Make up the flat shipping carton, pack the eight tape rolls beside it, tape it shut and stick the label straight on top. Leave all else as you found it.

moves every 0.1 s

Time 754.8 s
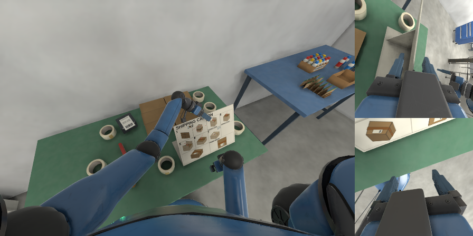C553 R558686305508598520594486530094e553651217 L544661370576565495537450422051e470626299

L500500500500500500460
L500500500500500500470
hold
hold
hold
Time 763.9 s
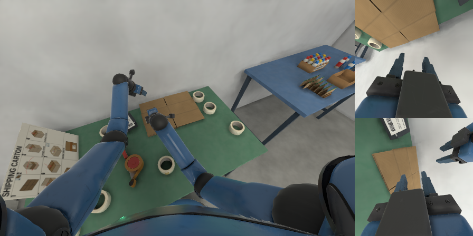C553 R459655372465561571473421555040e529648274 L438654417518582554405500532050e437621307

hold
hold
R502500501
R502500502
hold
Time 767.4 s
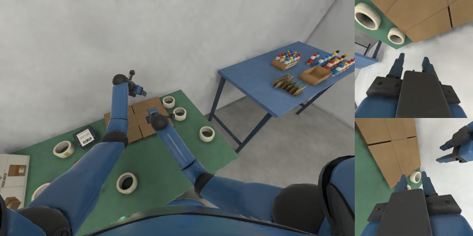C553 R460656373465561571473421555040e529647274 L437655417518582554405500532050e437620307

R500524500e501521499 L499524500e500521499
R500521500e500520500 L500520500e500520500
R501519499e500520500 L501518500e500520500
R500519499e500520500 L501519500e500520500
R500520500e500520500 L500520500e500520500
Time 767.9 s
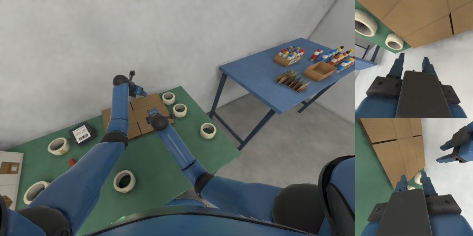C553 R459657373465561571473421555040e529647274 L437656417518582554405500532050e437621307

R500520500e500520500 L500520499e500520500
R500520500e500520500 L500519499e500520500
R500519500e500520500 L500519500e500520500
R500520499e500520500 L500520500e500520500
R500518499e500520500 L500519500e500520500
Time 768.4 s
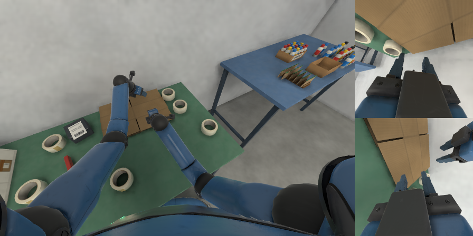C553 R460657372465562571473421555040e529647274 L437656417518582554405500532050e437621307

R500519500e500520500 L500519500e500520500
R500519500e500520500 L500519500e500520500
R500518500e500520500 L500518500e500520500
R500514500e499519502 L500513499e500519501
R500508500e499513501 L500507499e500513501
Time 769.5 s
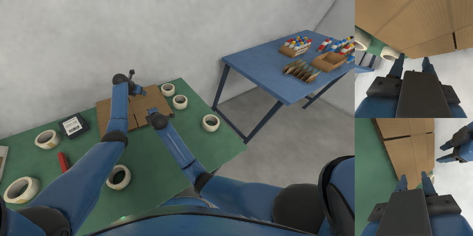C553 R460655373465561571473421555040e529648274 L437654417518582554405500532050e437621307

R502522498 L502523501
R501517498 L502517500
L501505500
R500500500
hold
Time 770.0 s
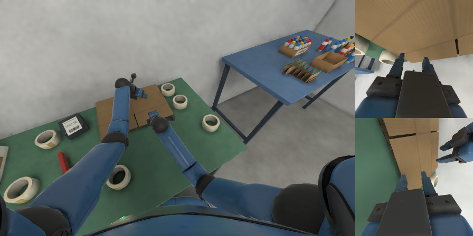C553 R460662372465561571473421555040e530649272 L438661417519582554405500532050e437622307

R500501500 L499502500
R499509501 L499513500
R498518502 L499525500
R498521503 L500531500
R498521503 L499530500
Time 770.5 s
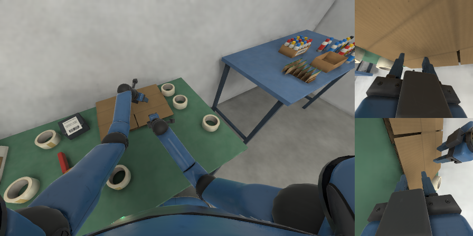C553 R459669373465562571473421555040e531649272 L438672417519582554405500532050e437623306

R499521502 L500523500
R499519502 L500515500
R498511505 L500509499
R496504509
R495503512
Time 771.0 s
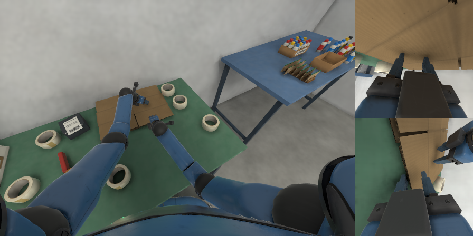C553 R458675376465561571473421555040e529649275 L437676419518581556405499532050e436622308

R495502511
R496498508
R497491506
R497479507
R497471508
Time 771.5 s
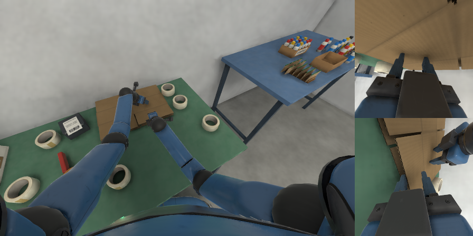C553 R456669379465562570472422556041e527647277 L437675418517581556405498532050e437623307

R494468512
R492468516
R490469519
R491476518
R498498503
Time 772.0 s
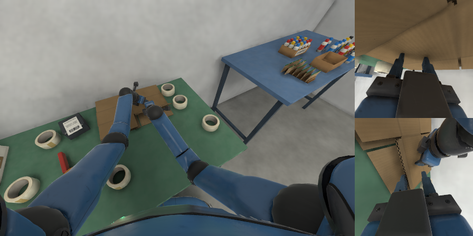C553 R453655386465562571473421555041e522641285 L437675418518581556405499532050e437623307

R505522486
R507535481502497503500
R504536487503494506500
R499527500502494507500
R493515511502494506500
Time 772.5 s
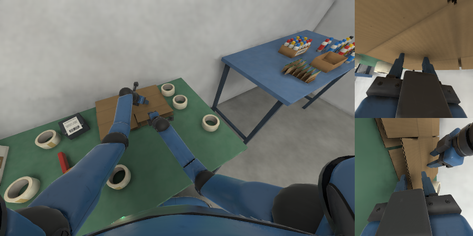C553 R455671380455556569475418551040e529648277 L437676418517581556405498532050e437623307

R490508516502494505500
R491506515502494505500
R495502509504497505500
R499497503507499504460
R500496499508500504500
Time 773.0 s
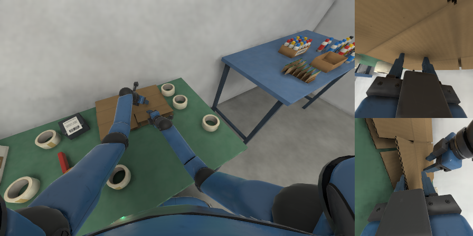C553 R452672385446546571480411542040e530647279 L437676418517581556405498532050e437623307

R500495500508500504500
R500498500
hold
hold
hold
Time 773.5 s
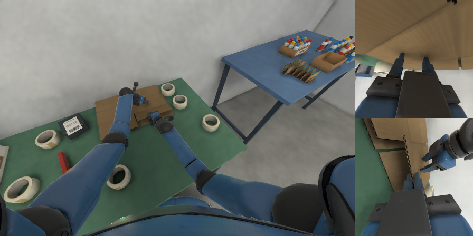C553 R452671385445540573483409537008e531648277 L437676418517581556405498532050e437623307

hold
R499501501
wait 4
R498502502
hold
hold
L497486496
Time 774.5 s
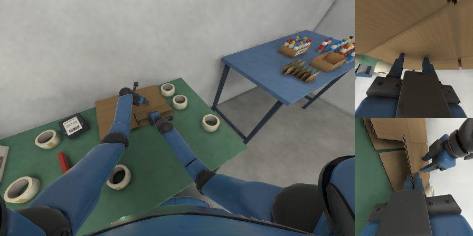C553 R452671385445540573483409537007e531648277 L437675418518582555405499532050e437623307

R498499502 L492465493
R500485499 L485452489
R502468495 L482453481
R502459494 L481453477
R502459494 L481452477
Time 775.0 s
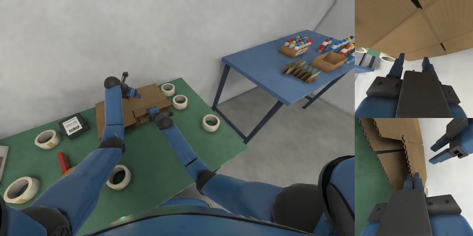C553 R453659383445541573481409537007e531648276 L430653410518582555405500532050e434627302

R502460495 L481454478
R502463496 L482458480
R501476498501500501500 L489474488
L496490495
R501499500
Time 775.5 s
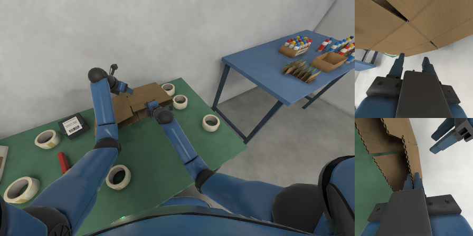C553 R453645381445541573481409537007e530647278 L423637402518582554405500532050e430626302

hold
hold
R500499499501500501500
R500498499 L500498500
R500495500e500496500 L500495500e500496500
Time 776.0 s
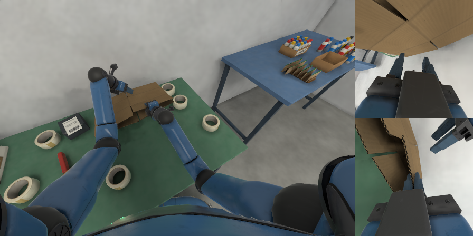C553 R454645381445541573481409537007e530647277 L423636402518582554405500532050e429626302

R500490500e500491500 L500491499e500491499
R500486499e500486499 L500486499e500487499
R500482499e500483499 L501482499e500483500
R500478499e500481500 L501478499e500480500
R500474500e500480501 L500475500e500478501
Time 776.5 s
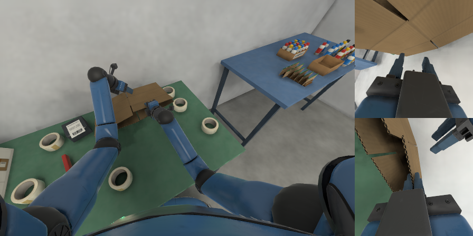C553 R453644381445541573481409537007e530648277 L423635402518582554405500532050e429627302

R500474500e499480501 L500475500e499478502
R500477500e500481500 L500478500e500480500
R500480499501500502500e501481499 L500480500e500481500
R500479499e501481499 L500480499e500480500
R501480499e500480499 L500481499e500481499
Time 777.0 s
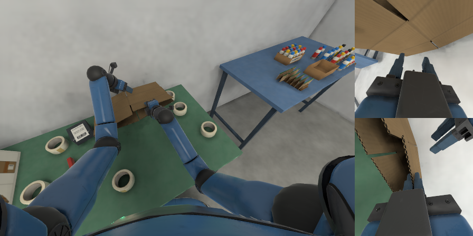C553 R453643381445540573482409537007e530648277 L423635402518582554405500532050e429627302

R501479500e500480500 L500480499e500480499
R500479500e500480500 L500479500e500480500
R500479499e500480500 L500479500e500480500
R500479499e500480500 L501479500e500480500
R500479499e500480500 L501480499e500480500
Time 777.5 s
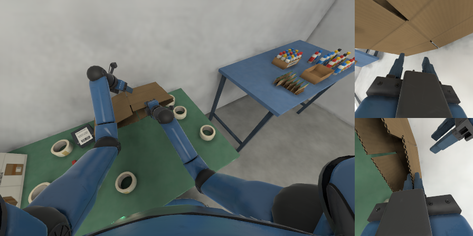C553 R453643381445540573482409537007e530648277 L423635402519582554405500532050e429627302

R500480499e500480500 L500481499e500481499
R500479499e500480500 L500480499e500480500
R500478500e499479500 L500478500e500479500
R500477500e500479500 L500478500e500479500
R501478500e500479500 L500479500e500480500
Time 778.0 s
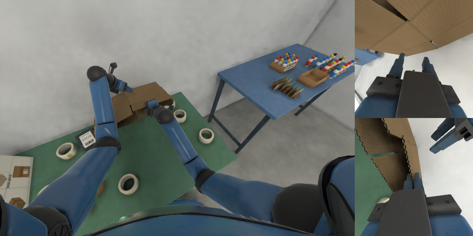C553 R453643381445540573482409537007e530647278 L423635402518582554405500532050e429625302

R501479499e500480500 L500479499e500480500
R500480499e500480500 L501480499e500480500
R500479499e500480500 L501480499e500480500
R500479499e500480500 L500480500e500480500
R500479499e500480500 L500479500e500480500
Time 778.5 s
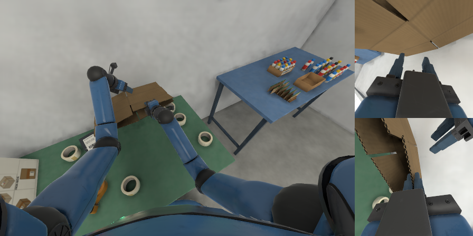C553 R453643381445540573482409537007e530648277 L423635402518582554405500532050e429627302

R500479500e500480500 L500479499e500480500
R500480500e500480500 L500480499e500481499
R500482499e500480499 L500483500e500482499
R501487499e501483498 L500487500e500484498
R501491499e501489499 L501492499e500490498
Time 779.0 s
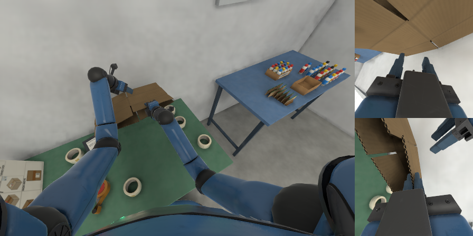C553 R453645381445540573482409537007e530648277 L423636402518582554405500532050e429627302

hold
hold
L500499500
hold
hold
hold
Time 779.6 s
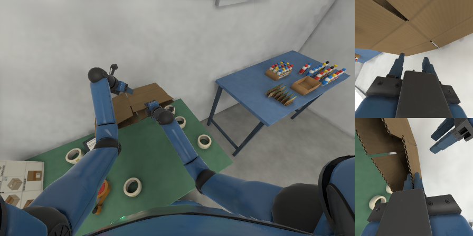C553 R454645381445540573482409537007e531647277 L423637402518582554405500532050e430626302

B493500502
B478500507
B463500513
B453501516
B448501518
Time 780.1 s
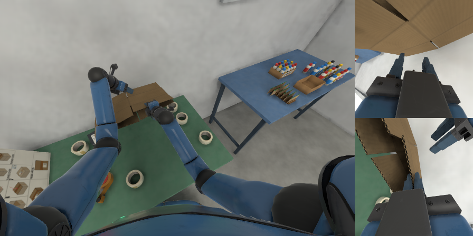C553 R453646380445540573482409537007e530647274 L423638401518582553405500532050e429626299

B449501517
B457500515
B469500511
B485500505
hold
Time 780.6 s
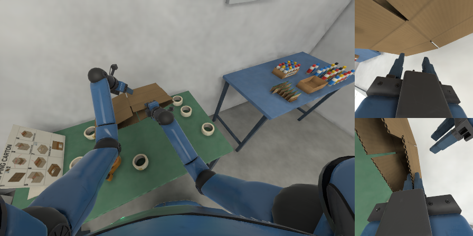C552 R453644382445539573482408536007e530648280 L423635403518582555405500532050e429627305

hold
R499501504
hold
hold
hold
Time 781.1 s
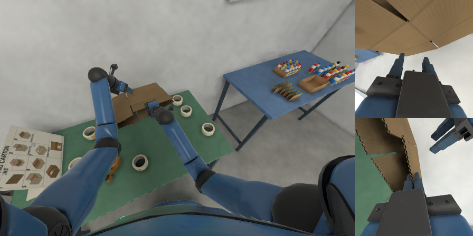C553 R454645381445540573482409537008e531647277 L423637402519582554405500532050e430626301

hold
hold
hold
R506506503498506501500 L502506480505503508482
R511511502496513500500 L505508456511507517500
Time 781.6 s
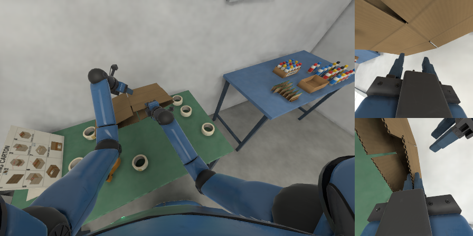C553 R455646381448541575484409539008e530647275 L423638398516581556406494534050e431630297

R515514496495515499500 L506509442513508521500
R520516488492515499500 L507509435513508523500
R525521480488515498500 L508513432513508525500
R525522473485512498500 L508515433511507525500
R521520472486508498500 L507520437509508527500
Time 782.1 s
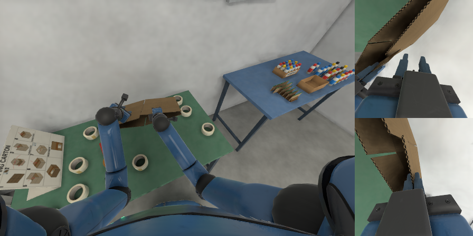C553 R465656377471556578493418556007e531649273 L427643368494569572422451540032e442653259

R512510484492504499500 L505529443507510532500
R503502495 L503535453505512537500
L502538474502514542500
L502537493500513542500
L502522501499508526500
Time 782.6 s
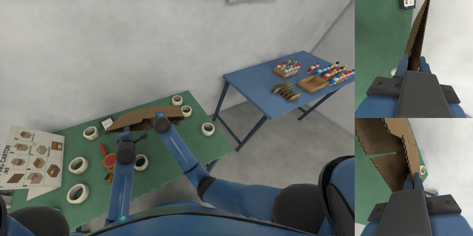C553 R469660371476565573494424565007e532650272 L430662346468547582489412546032e445654220

L502507502
hold
hold
hold
hold
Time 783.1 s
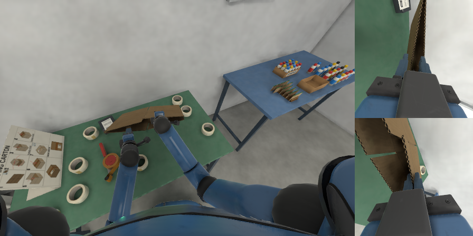C553 R469660371476565572494425565007e532650271 L430664345467546583496412547032e445654219

R500498498 L499500499
R500498497 L499500499
R500498498 L499500498
R500498499
hold
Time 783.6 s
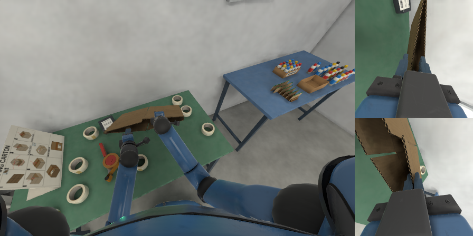C553 R469660370476565572494425565007e532650270 L430664345467546583496412547032e445654218

hold
L500500501499500500500
L500507504494500500500
L500514508489500500500
L497516514491500500500
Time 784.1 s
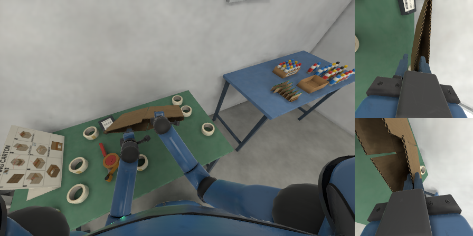C553 R469659370476565573494425565007e532650271 L429668348467554578496417556032e445655223

L493515519
L491514520
L492512518
L495507510
hold
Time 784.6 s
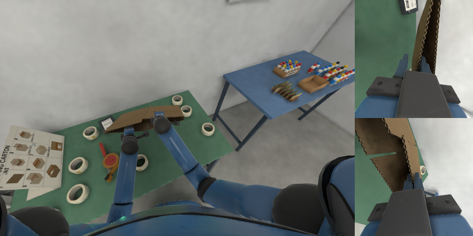C553 R469659370476565572494425565007e532650270 L426675356467555577496418557032e446656232

L500500499
L500500499500500500468
hold
hold
hold
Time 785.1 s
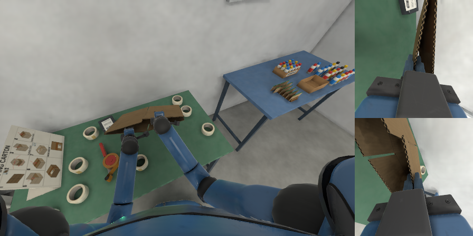C553 R469660370476565572494425566007e532650271 L426675356467555577496418557008e446656232

hold
hold
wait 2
R502494505495510513500 L497493503495510513500
R503489510490520525500 L493487506489520525500
R503487513489523529500 L491484507488523528500
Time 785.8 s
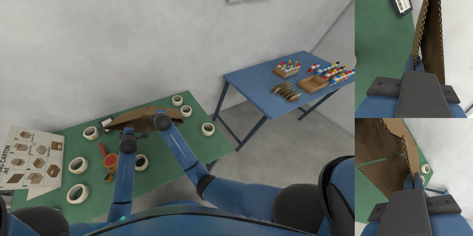C553 R470657372475567570518432571008e531649274 L424672358468555577520424562008e446656234

R504488514490524528500 L491485507488523528500
R505488514490524527500 L491484506488524528500
R505488514491525527500 L490483506489524527500
R505489514491525526500 L490483505489524526500
R506490515490526525500 L489483505488525526500
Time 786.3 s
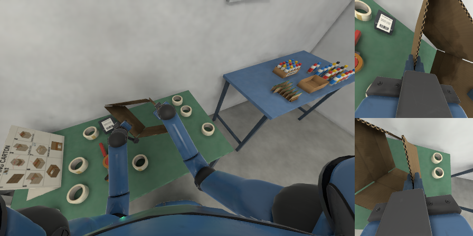C553 R472652380472568568576473559008e529646280 L419663361476557578578463551008e445656241

R506492516489528525500 L489484506488527526500
R506493516489529523500 L489485507488528524500
R506496515488529520500 L490489507487528522500
R506498515487529518500 L491492506486528520500
R505501514486529516500 L491494505486528517500
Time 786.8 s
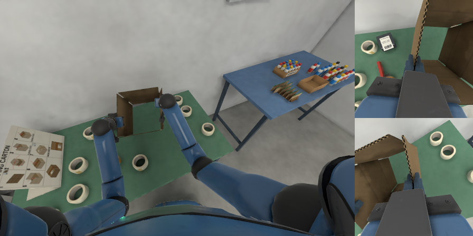C553 R475649388477574564597520511007e526640290 L413656365490570571599509504008e440654256

R504502513486529513500 L492496506486528514500
R503504512483528509500 L492497510484528510500
R502505511482525505500 L492498512482525506500
R501503507488516502500 L494498509489515503500
R500501501495505499500 L497499505496504501500
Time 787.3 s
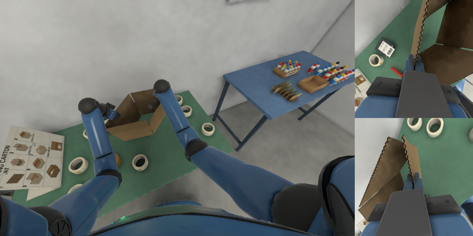C553 R476651394490587548587531462007e519628302 L410656369506587550589518457008e430645277

R499503493493494495500 L496498512494494497500
R498505487488487492500 L495497523489487494500
R494508487486485493500 L495500529487484494500
R491512490487486495500 L495506532487485496500
R489519493490492497500 L495515536490492498500
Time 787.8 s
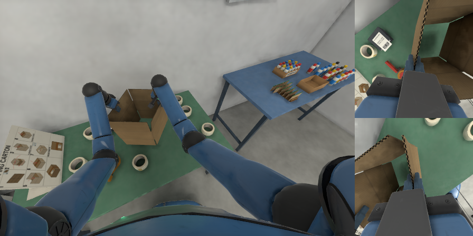C553 R472655390492596527596515474007e516620308 L407657383507595531596502473008e426632295

R489524495493499499500 L495521536493499500500
R493522496496501499500 L497520522
R498516497 L499515506500500501527
R500509497 L500508499
R501502497
